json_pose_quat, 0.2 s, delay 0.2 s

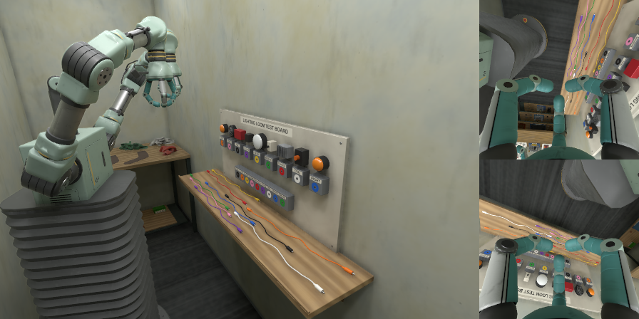R 377 -46 533, 0 0 -100, -26 97 0, 22, tips 0 -19 133, 16 9 133, -16 9 133. L 381 243 540, 0 -1 -100, 50 87 0, 21, tips 0 19 133, 16 -9 133, -16 -9 133. Base. Camera 529 -1019 640, 11 94 -31, 99 -12 -4
{"right": {"position": [0.377, -0.046, 0.533], "rotation": [0.002, -0.131, 0.991, -0.001], "gripper": 0.022, "thumb": [0.000, -0.019, 0.133], "index": [0.016, 0.009, 0.133], "middle": [-0.016, 0.009, 0.133]}, "left": {"position": [0.381, 0.243, 0.540], "rotation": [0.002, 0.258, 0.966, -0.003], "gripper": 0.021, "thumb": [0.000, 0.019, 0.133], "index": [0.016, -0.009, 0.133], "middle": [-0.016, -0.009, 0.133]}, "base": [0.000, 0.000, 0.000]}

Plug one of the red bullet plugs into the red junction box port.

{"right": {"position": [0.379, -0.048, 0.532], "rotation": [0.001, -0.131, 0.991, -0.001], "index": [0.017, 0.009, 0.133], "middle": [-0.017, 0.009, 0.133]}, "left": {"position": [0.383, 0.241, 0.540], "rotation": [0.002, 0.258, 0.966, -0.002], "index": [0.017, -0.009, 0.133]}, "base": [0.044, 0.011, 0.143]}
